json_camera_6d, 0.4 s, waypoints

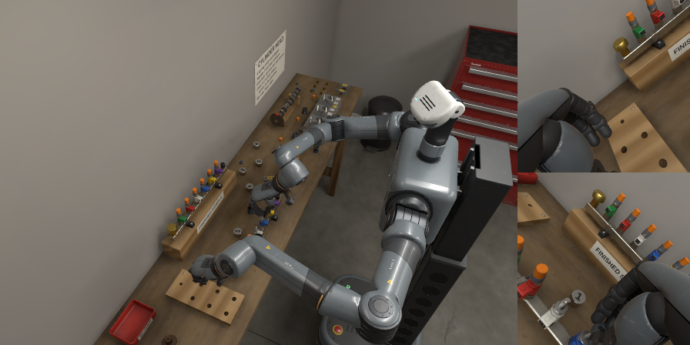R 11 139 1375, 0 71 70, -99 -11 12, 8, tips 16 32 123, 24 56 125, 6 57 125, -13 42 56. L -143 315 1149, 1 71 71, 91 29 -30, 41, tips 17 -18 124, 26 -75 124, 6 -76 125, -13 -40 67. Base. Camera 1194, 0 -71 -71
{"right": {"position": [0.011, 0.139, 1.375], "rotation": [-0.163, 0.695, -0.700, -0.987, -0.113, 0.118], "gripper": 0.008, "thumb": [0.016, 0.032, 0.123], "index": [0.024, 0.056, 0.125], "middle": [0.006, 0.057, 0.125], "ring": [-0.013, 0.042, 0.056]}, "left": {"position": [-0.143, 0.315, 1.149], "rotation": [0.419, -0.642, 0.642, 0.908, 0.291, -0.302], "gripper": 0.041, "thumb": [0.017, -0.018, 0.124], "index": [0.026, -0.075, 0.124], "middle": [0.006, -0.076, 0.125], "ring": [-0.013, -0.040, 0.067]}, "base": [0.000, 0.000, 0.000]}

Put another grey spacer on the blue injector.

{"right": {"position": [0.010, 0.146, 1.383], "rotation": [-0.163, 0.695, -0.700, -0.987, -0.113, 0.118], "gripper": 0.000, "thumb": [0.018, 0.052, 0.117], "index": [0.023, 0.043, 0.120], "middle": [0.006, 0.048, 0.120], "ring": [-0.013, 0.042, 0.056]}, "left": {"position": [-0.143, 0.315, 1.149], "rotation": [0.419, -0.642, 0.642, 0.908, 0.291, -0.302], "gripper": 0.041, "thumb": [0.017, -0.018, 0.124], "index": [0.026, -0.075, 0.124], "middle": [0.006, -0.076, 0.124], "ring": [-0.013, -0.040, 0.066]}, "base": [0.000, 0.000, 0.000]}
